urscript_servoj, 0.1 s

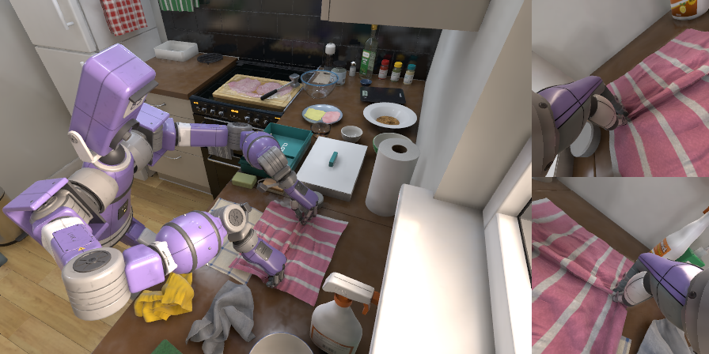R joints 138 32 -113 105 -119 70 -89, 586 -93 16, 2 0 -100, 98 -17 2, 0, tips 16 38 125, 22 50 126, 4 45 125, -13 47 122. L joints 101 37 -62 96 49 -78 42, 625 121 15, 2 0 -100, -98 17 -2, 0, tips 14 -40 124, 22 -49 125, 3 -48 125, -13 -46 122. Torso joints 369. Base. Camera 723 -506 754, -24 71 -66, 96 29 -5
servoj([2.4139, 0.5609, -1.9732, 1.8291, -2.0752, 1.2152, -1.5500]) # right
rq_move(255) # right
set_thumb([0.016, 0.038, 0.125]) # right
set_index([0.022, 0.050, 0.126]) # right
set_middle([0.004, 0.045, 0.125]) # right
set_ring([-0.013, 0.047, 0.122]) # right
servoj([1.7591, 0.6437, -1.0864, 1.6735, 0.8625, -1.3563, 0.7339]) # left
rq_move(255) # left
set_thumb([0.014, -0.040, 0.124]) # left
set_index([0.022, -0.049, 0.125]) # left
set_middle([0.003, -0.048, 0.125]) # left
set_ring([-0.013, -0.046, 0.122]) # left
set_torso([0.369])
set_base([0.000, 0.000, 0.0000])

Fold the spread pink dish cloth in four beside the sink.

servoj([2.4181, 0.5614, -1.9708, 1.8292, -2.0686, 1.2181, -1.5539]) # right
set_thumb([0.021, 0.079, 0.102]) # right
set_index([0.018, 0.025, 0.113]) # right
set_middle([0.005, 0.035, 0.119]) # right
servoj([1.7627, 0.6454, -1.0838, 1.6744, 0.8670, -1.3611, 0.7315]) # left
set_thumb([0.021, -0.077, 0.103]) # left
set_index([0.018, -0.025, 0.112]) # left
set_middle([0.005, -0.037, 0.118]) # left
